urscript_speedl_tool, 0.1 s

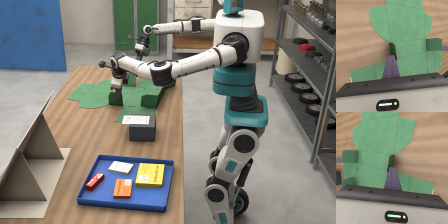R -175 800 2051, -26 88 -39, 17 44 88, 0. L -231 800 1755, -10 89 45, 17 -44 88, 0. Base. Camera 868, 1 45 89, 100 -2 0

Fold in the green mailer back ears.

speedl(in_tool([-0.016, -0.098, 0.084, 0.00, 0.00, 0.00]), a=5) # right
rq_move(255) # right
speedl(in_tool([-0.014, 0.092, 0.081, 0.00, 0.00, 0.00]), a=5) # left
rq_move(255) # left
set_base([0.000, 0.000, 0.00])
